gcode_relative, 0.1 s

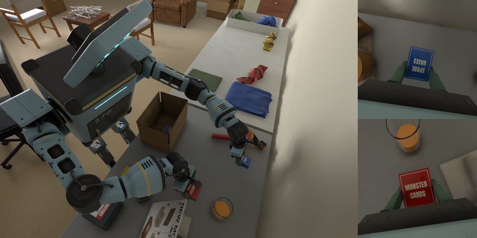R 602 -27 85, 38 5 -92, 13 -99 0, 68. L 728 261 72, 37 2 -93, 7 -100 1, 51. Base. Camera 686 -277 905, -35 52 -78, 81 59 3

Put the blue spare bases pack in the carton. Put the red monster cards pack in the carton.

T1 G91 G1 X-2.5 Y3.9 Z21.8 A0.0 B0.0 C-1.3 S57.6
T2 G91 G1 X-1.7 Y-0.2 Z6.7 A0.0 B0.0 C0.0 S41.5
